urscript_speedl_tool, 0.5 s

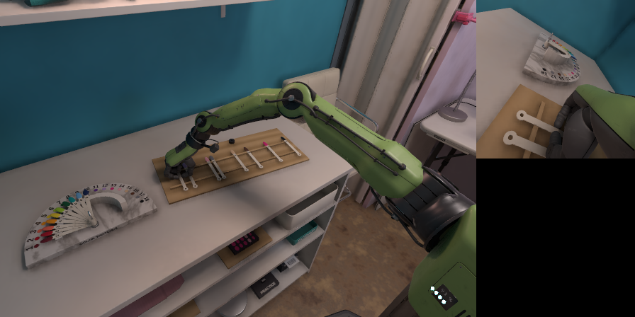R -168 651 668, -2 100 -2, -95 -3 -30, 1, tips 17 34 106, 19 56 108, 6 43 73, -10 40 65. Base. Camera 659, 3 64 77, 100 -4 0

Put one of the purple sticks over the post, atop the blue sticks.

speedl(in_tool([-0.001, 0.001, -0.012, -0.01, 0.01, -0.02]), a=5)
rq_move(255)
set_thumb([0.000, 0.002, 0.000])
set_index([-0.001, -0.003, -0.002])
set_middle([0.000, 0.000, -0.003])
set_ring([0.000, 0.001, -0.002])
set_base([0.000, 0.000, 0.000])
